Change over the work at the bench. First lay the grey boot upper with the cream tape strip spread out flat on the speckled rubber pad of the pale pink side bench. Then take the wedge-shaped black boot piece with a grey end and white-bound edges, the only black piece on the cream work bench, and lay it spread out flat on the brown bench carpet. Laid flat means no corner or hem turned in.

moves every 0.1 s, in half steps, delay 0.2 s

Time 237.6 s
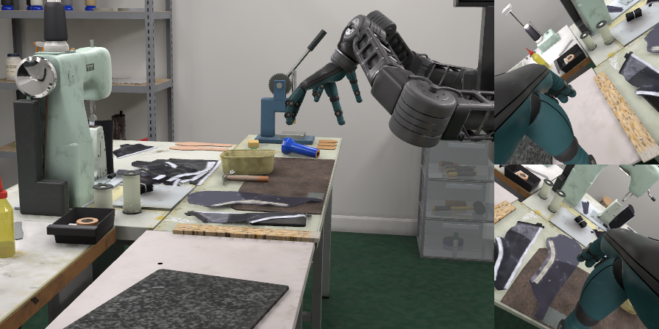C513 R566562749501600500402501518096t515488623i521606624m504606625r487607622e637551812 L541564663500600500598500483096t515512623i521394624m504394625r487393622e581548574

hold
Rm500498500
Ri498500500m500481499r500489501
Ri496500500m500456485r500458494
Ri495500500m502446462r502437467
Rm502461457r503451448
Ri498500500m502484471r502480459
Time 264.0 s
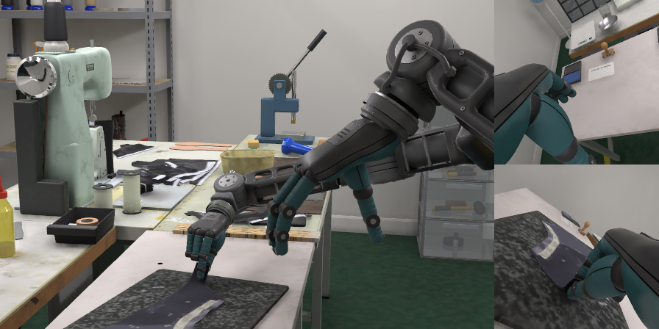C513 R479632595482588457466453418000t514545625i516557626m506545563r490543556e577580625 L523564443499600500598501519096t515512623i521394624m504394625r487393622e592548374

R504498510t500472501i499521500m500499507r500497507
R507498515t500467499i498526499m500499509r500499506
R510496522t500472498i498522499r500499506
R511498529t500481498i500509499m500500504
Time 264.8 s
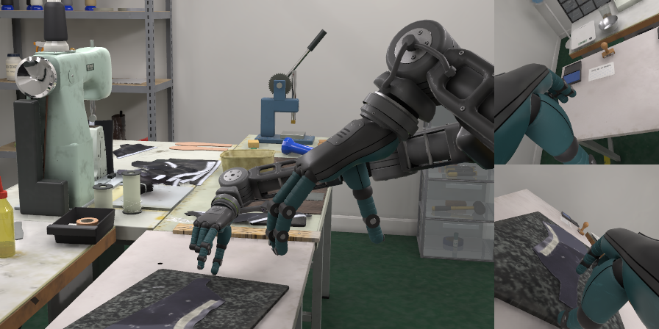C513 R483631602482588457466453418041t515509624i515584625m506544574r490540566e579579627 L523563443499600500598501519096t515512623i521394624m504394625r487393622e592548374

R514440451507520493500t500505501
R510436437507522493500t500506501
R509436432507520493500
R509432432507520493500
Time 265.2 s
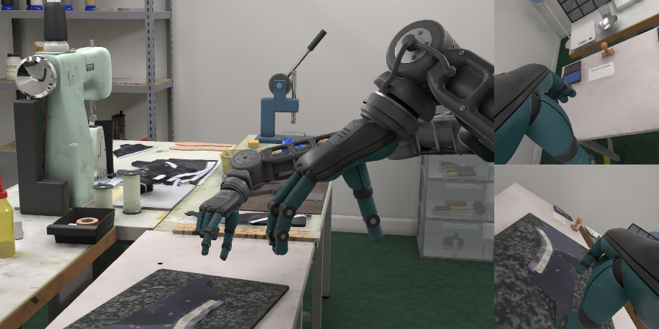C513 R486620596481591464455459421042t515507624i515584626m506544574r490540566e588568634 L523564443499600500598501519096t515512623i521394624m504394625r487393622e592548374

R509432432507520493500
R509434432507520493500
R508440438505518492500
R506448446503516493500
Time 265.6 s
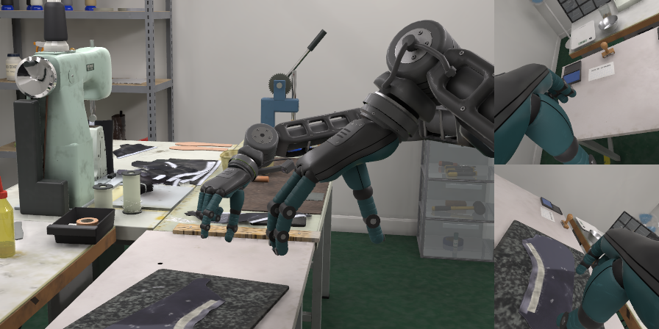C513 R488606581482594473441467426040t515509624i515584626m506544574r490540566e593558637 L523564443499600500598501519096t515512623i521394624m504394625r487393622e592548374

R505458456504512495500
R503468467504510495500
R503482482
hold
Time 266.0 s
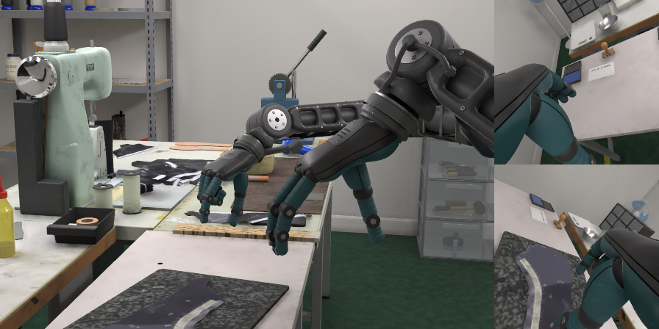C513 R489595571483596479432473432040t515509624i515584626m506544574r490540566e593557637 L523564443499600500598501519096t515512623i521394624m504394625r487393622e592548374

hold
hold
hold
hold
